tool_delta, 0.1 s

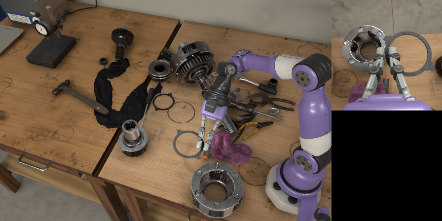R 68 678 431, -31 70 -65, -93 -7 37, 7. Camera 860, -4 77 63, 100 5 0

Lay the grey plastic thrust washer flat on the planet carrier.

R501454520516504490499
